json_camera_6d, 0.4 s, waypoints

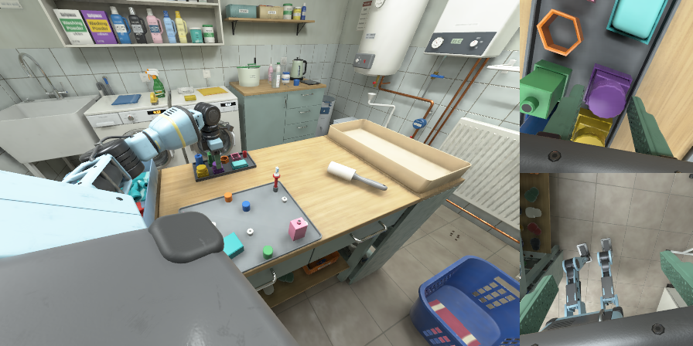R 327 128 45, 0 79 62, 68 45 -58, 110. L -184 -45 737, 0 78 62, 49 54 -68, 48. Base. Head 47 38. Camera 471, 0 -79 -62
{"right": {"position": [0.327, 0.128, 0.045], "rotation": [0.734, -0.419, 0.535, 0.680, 0.452, -0.578], "gripper": 0.110}, "left": {"position": [-0.184, -0.045, 0.737], "rotation": [0.873, -0.305, 0.380, 0.488, 0.542, -0.684], "gripper": 0.048}, "base": [0.000, 0.000, 0.000], "head": [0.824, 0.665]}

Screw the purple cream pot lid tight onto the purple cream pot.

{"right": {"position": [0.327, 0.128, 0.045], "rotation": [0.734, -0.419, 0.535, 0.680, 0.452, -0.578], "gripper": 0.110}, "left": {"position": [-0.184, -0.044, 0.737], "rotation": [0.510, -0.535, 0.673, 0.860, 0.319, -0.399], "gripper": 0.048}, "base": [0.000, 0.000, 0.000], "head": [0.824, 0.665]}
